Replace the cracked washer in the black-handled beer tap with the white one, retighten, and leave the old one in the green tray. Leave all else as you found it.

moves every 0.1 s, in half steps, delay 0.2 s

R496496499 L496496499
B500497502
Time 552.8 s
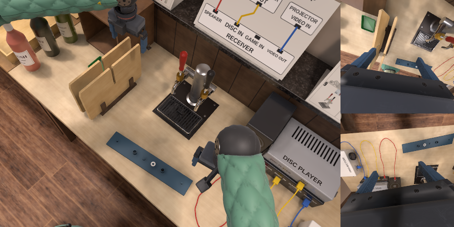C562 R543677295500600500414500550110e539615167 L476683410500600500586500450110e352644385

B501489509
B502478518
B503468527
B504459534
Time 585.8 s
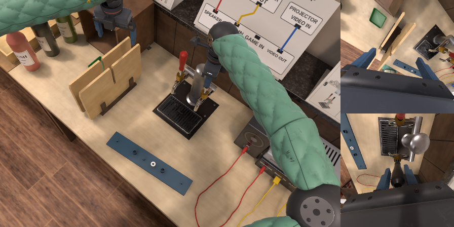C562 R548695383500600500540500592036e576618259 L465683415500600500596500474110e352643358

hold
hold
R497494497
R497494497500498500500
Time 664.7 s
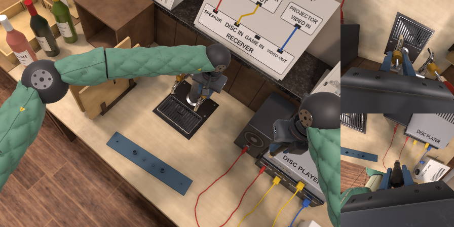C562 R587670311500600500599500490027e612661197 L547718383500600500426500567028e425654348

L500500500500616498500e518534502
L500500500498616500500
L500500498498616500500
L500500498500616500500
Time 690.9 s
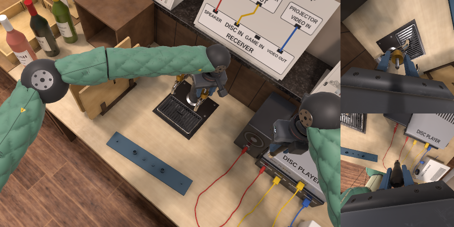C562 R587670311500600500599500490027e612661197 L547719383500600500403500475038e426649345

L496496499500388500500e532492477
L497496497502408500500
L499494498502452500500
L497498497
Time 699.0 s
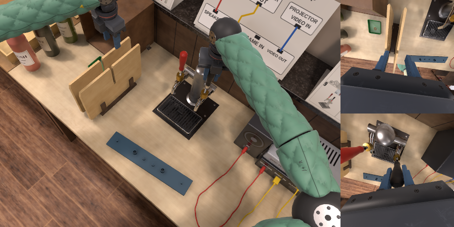C562 R548691383500600500600500490027e588639262 L461683411500600500573500432044e347654361

hold
R499496498
hold
R499494498 L499496496
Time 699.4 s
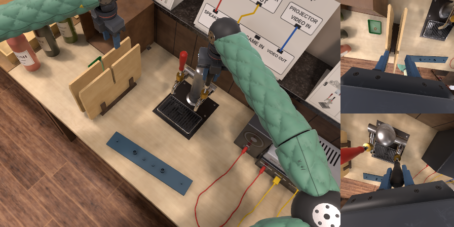C562 R548691383500600500600500490027e588639262 L461683411500600500573500432044e347654361

hold
hold
hold
R496500499
R496506499
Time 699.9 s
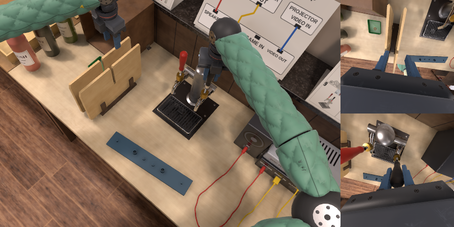C562 R548691383500600500599500490027e588639262 L462683411500600500573500432044e347654362

hold
hold
hold
hold
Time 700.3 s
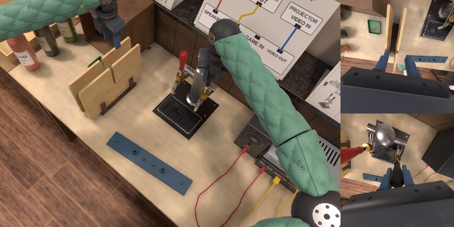C562 R548692383500600500599500490027e588639262 L462683410500600500573500432044e347654362

hold
R496496499
R494496499
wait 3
R499500498
R499506498
R499510498
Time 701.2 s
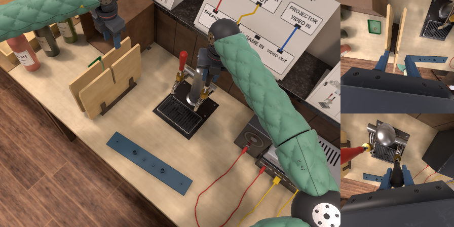C562 R547693383500600500600500490027e588639262 L462683411500600500573500432044e347654362

R499508498
hold
hold
hold
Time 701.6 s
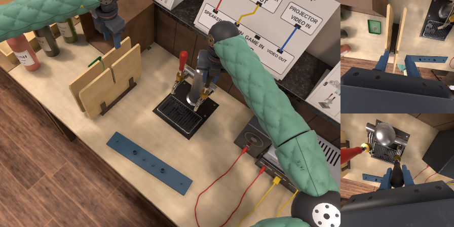C562 R547695383500600500600500490027e589640262 L462683411500600500573500432044e347654362

R496498499500546500500
R496498499500594500500
R496498499500618500500
R498498500500618500500e480482516
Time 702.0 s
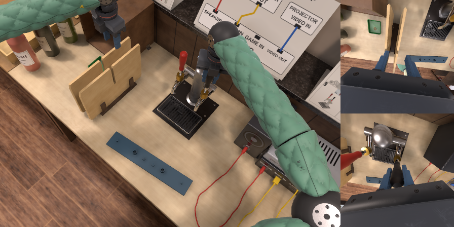C562 R547695383500600500595500470027e588639262 L462683410500600500573500432044e347654362

R499498498500618500500
R499498498500616500500 L499498498
R499498498500620500500
R499498498500620500500
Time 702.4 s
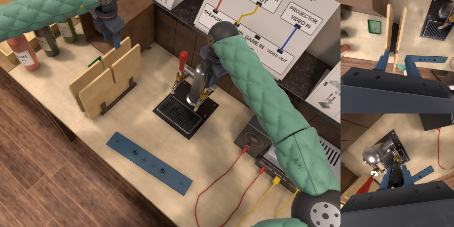C562 R547695383500600500542500409027e585633261 L462683411500600500573500432044e347654362

R499498498500618500500
R497498497500618500500
R499498498500620500500
R499498498500618500500
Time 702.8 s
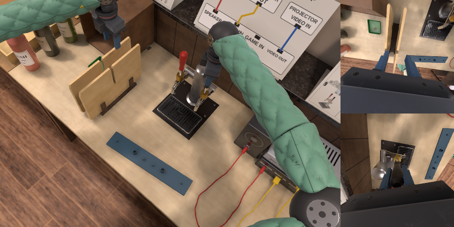C562 R547695383500600500461500408027e581626260 L462683410500600500573500432044e347654362

R497498497498618500500
R497498497498620500500
R497498497500618500500e464476522
R497498495500618500500e476490523
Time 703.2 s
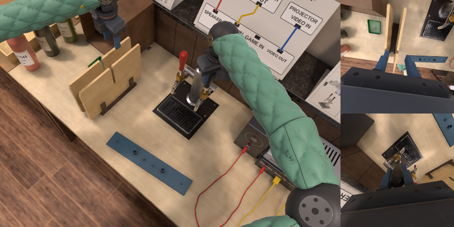C562 R547695383500600500402500478027e573616260 L462683410500600500573500432044e347654362

R497498495500618500500e486502523
R497498497500620500500e494508523
R497498497500616500500e496512526
R497498497500618500500e496512524
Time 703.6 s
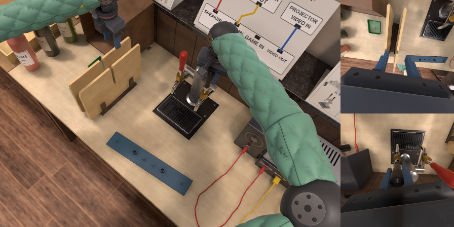C562 R548695383500600500413500549027e570613259 L462683410500600500573500432044e347654362

R497498497500618500500e496514524
R497498497500618500500e496514524
R497498497500618500500e496514524
R497498497500618500500e496512524
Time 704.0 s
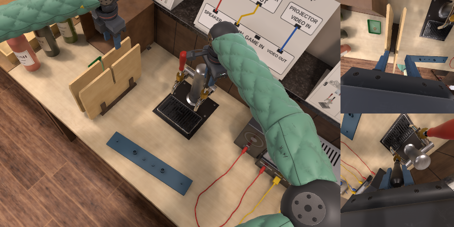C562 R548695383500600500478500597027e570612259 L462683410500600500573500432044e347654362

R497498497500618500500e496512524
R496498499500610500500e496512524
R496498499500572500500
R496498499500530500500
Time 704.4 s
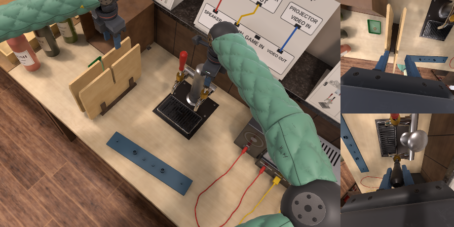C562 R548695383500600500564500577027e570613260 L462683410500600500573500432044e347654362

hold
hold
R496498499500498500510
hold
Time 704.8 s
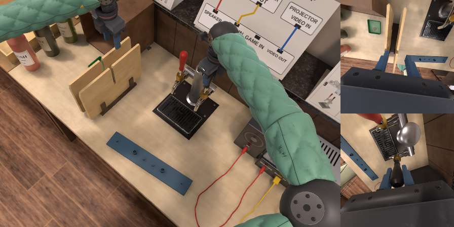C562 R548695383500600500574500567027e570612260 L462683410500600500573500432044e347654362

hold
hold
R497496497500492500500e509524521
R497496495500454500500e528546519
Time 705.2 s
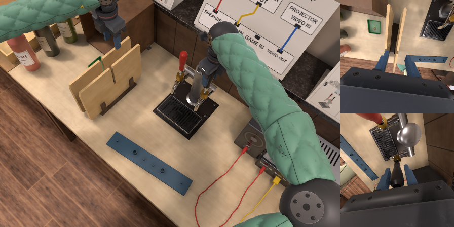C562 R547695383500600500574500568037e570612260 L462683411500600500573500432044e347654362

R499496496500410500500
R500496498500386500500
R498496500500382500500
R494496499500382500500
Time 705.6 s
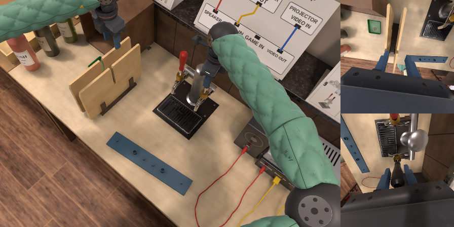C562 R548695383500600500531500595037e576620260 L462683410500600500573500432044e347654361

R494496499500382500500e525552525
R497496497500380500500
R499498498500382502500
R499498498500382500500
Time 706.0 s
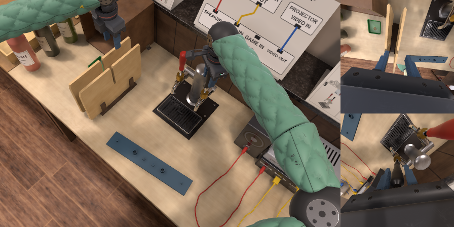C562 R547695383500600500450500586037e582628260 L462683410500600500573500432044e347654362

R496496499500382500500e512544526
R497496497500382500500
R497496497500380500500
R497496497500382500500e506536524
